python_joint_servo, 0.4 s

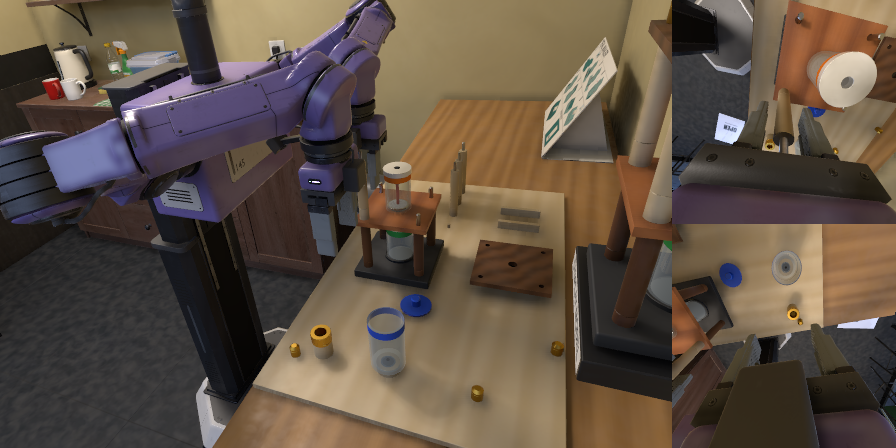R joints 136 61 60 112 -28 -115 83, 446 -269 265, 0 0 -100, 0 -100 0, 70. L joints 121 10 79 96 -30 -100 22, 402 -55 239, 0 0 -100, 100 1 0, 42. Torso joints 716. Base. Camera 696 -769 627, -38 76 -53, 92 39 -10
right.servo_j([2.380, 1.069, 1.055, 1.950, -0.495, -2.002, 1.456])
right.gripper.move(0.070)
left.servo_j([2.106, 0.181, 1.379, 1.674, -0.515, -1.742, 0.386])
left.gripper.move(0.042)
torso.move(0.716)
base.move(0.000, 0.000, 0.000)

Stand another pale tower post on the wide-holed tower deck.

right.servo_j([2.383, 1.068, 1.055, 1.949, -0.491, -2.005, 1.457])
left.servo_j([2.226, 0.186, 1.439, 1.554, -0.297, -1.940, 0.403])
torso.move(0.715)
